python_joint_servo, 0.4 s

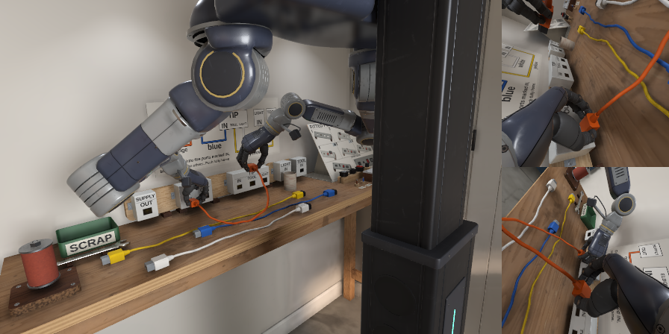R joints 54 60 -88 123 44 -67 -13, 440 -89 1052, 44 -16 -88, 34 94 0, 25, tips 15 26 125, 24 66 125, 7 67 125, -10 43 56, -22 42 51. L joints 40 56 -84 79 77 -48 -70, 569 74 940, 45 0 -89, 0 100 0, 25, tips 16 -25 124, 24 -65 126, 6 -66 125, -10 -43 56, -22 -42 51. Torso joints 675. Base. Camera -293 467 1250, 78 -58 -21, -61 -79 -6
right.servo_j([0.939, 1.054, -1.539, 2.155, 0.776, -1.168, -0.225])
right.gripper.move(0.025)
right.move_thumb(0.015, 0.026, 0.125)
right.move_index(0.024, 0.066, 0.125)
right.move_middle(0.007, 0.067, 0.125)
right.move_ring(-0.010, 0.043, 0.056)
right.move_little(-0.022, 0.042, 0.051)
left.servo_j([0.693, 0.983, -1.459, 1.373, 1.336, -0.844, -1.223])
left.gripper.move(0.025)
left.move_thumb(0.016, -0.025, 0.124)
left.move_index(0.024, -0.065, 0.126)
left.move_middle(0.006, -0.066, 0.125)
left.move_ring(-0.010, -0.043, 0.056)
left.move_little(-0.022, -0.042, 0.051)
torso.move(0.675)
base.move(0.000, 0.000, 0.000)

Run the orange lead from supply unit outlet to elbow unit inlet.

right.servo_j([0.939, 1.054, -1.538, 2.154, 0.777, -1.168, -0.225])
right.gripper.move(0.010)
right.move_thumb(0.017, 0.039, 0.122)
right.move_index(0.023, 0.059, 0.123)
right.move_middle(0.006, 0.061, 0.123)
right.move_ring(-0.011, 0.043, 0.056)
left.servo_j([0.664, 0.993, -1.436, 1.325, 1.369, -0.851, -1.266])
left.gripper.move(0.010)
left.move_thumb(0.018, -0.037, 0.121)
left.move_index(0.023, -0.058, 0.124)
left.move_middle(0.006, -0.061, 0.124)
left.move_ring(-0.010, -0.044, 0.056)
left.move_little(-0.021, -0.041, 0.051)
